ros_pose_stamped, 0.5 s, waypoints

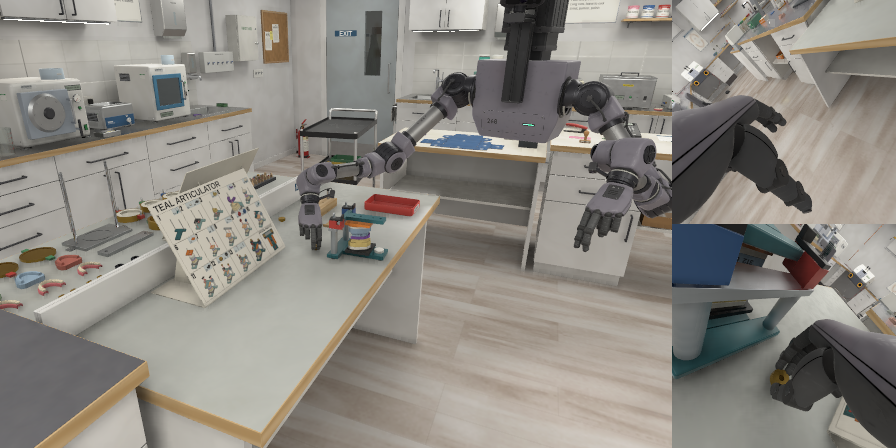R 601 -423 20, 1 1 -100, 70 71 2, 19, tips 15 30 124, 22 64 125, 5 65 125, -12 41 58, -27 38 53. L 470 360 214, 0 0 -100, -98 17 0, 96, tips 15 10 124, 26 -103 125, 5 -104 125, -11 -40 66, -27 -37 59. Base. Camera 1635 516 650, -72 -59 -37, -64 77 0
right_pose: {position: {x: 0.6008, y: -0.4232, z: 0.0200}, orientation: {x: 0.381, y: 0.924, z: 0.008, w: 0.005}}
right_gripper: {position: 0.0192}
right_thumb: {thumb_x: 0.0153, thumb_y: 0.0303, thumb_z: 0.1237}
right_index: {index_x: 0.0220, index_y: 0.0640, index_z: 0.1252}
right_middle: {middle_x: 0.0050, middle_y: 0.0649, middle_z: 0.1249}
right_ring: {ring_x: -0.0116, ring_y: 0.0410, ring_z: 0.0579}
right_little: {little_x: -0.0273, little_y: 0.0383, little_z: 0.0528}
left_pose: {position: {x: 0.4696, y: 0.3603, z: 0.2140}, orientation: {x: -0.642, y: 0.766, z: -0.002, w: 0.001}}
left_gripper: {position: 0.0960}
left_thumb: {thumb_x: 0.0148, thumb_y: 0.0100, thumb_z: 0.1237}
left_index: {index_x: 0.0257, index_y: -0.1033, index_z: 0.1248}
left_middle: {middle_x: 0.0050, middle_y: -0.1040, middle_z: 0.1254}
left_ring: {ring_x: -0.0113, ring_y: -0.0400, ring_z: 0.0657}
left_little: {little_x: -0.0270, little_y: -0.0374, little_z: 0.0594}
base: {forward: 0.0000, left: 0.0000, turn_left: 0.000}

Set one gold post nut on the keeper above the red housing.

right_pose: {position: {x: 0.6013, y: -0.4240, z: 0.0478}, orientation: {x: 0.380, y: 0.925, z: 0.009, w: 0.004}}
right_gripper: {position: 0.0047}
right_thumb: {thumb_x: 0.0162, thumb_y: 0.0410, thumb_z: 0.1209}
right_index: {index_x: 0.0221, index_y: 0.0595, index_z: 0.1241}
right_middle: {middle_x: 0.0050, middle_y: 0.0592, middle_z: 0.1230}
right_ring: {ring_x: -0.0115, ring_y: 0.0419, ring_z: 0.0560}
right_little: {little_x: -0.0273, little_y: 0.0392, little_z: 0.0510}
left_pose: {position: {x: 0.4695, y: 0.3601, z: 0.2139}, orientation: {x: -0.642, y: 0.766, z: -0.002, w: 0.001}}
left_thumb: {thumb_x: 0.0149, thumb_y: 0.0102, thumb_z: 0.1238}
left_index: {index_x: 0.0258, index_y: -0.1033, index_z: 0.1248}
left_middle: {middle_x: 0.0050, middle_y: -0.1043, middle_z: 0.1253}
left_ring: {ring_x: -0.0114, ring_y: -0.0400, ring_z: 0.0658}
left_little: {little_x: -0.0274, little_y: -0.0378, little_z: 0.0590}
base: {forward: 0.0001, left: 0.0000, turn_left: 0.000}
